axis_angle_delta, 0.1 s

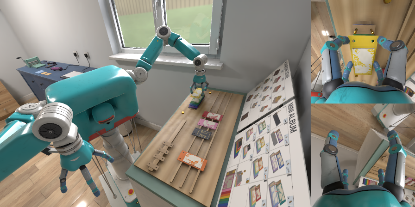R 456 -163 208, -1 -1 -100, 0 100 -1, 126, tips 0 -73 123, 72 0 123, 0 72 123, -72 0 123. L 243 616 79, -1 0 -100, 41 91 0, 83, tips 0 49 123, 47 0 123, 0 -48 123, -48 0 123. Base. Camera 814 -109 611, -70 44 -56, 60 79 -13

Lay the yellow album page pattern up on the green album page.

right position: 0.0 0.0 0.0
left position: -0.4 0.9 -0.5; rotation: -0.09 0.07 -0.99 0.5; gripper: 6.8; thumb: 0.0 -0.4 0.0; index: -0.6 0.0 0.0; middle: 0.0 0.7 0.0; ring: 0.8 0.0 0.0
base: 0.0 0.0 0.0
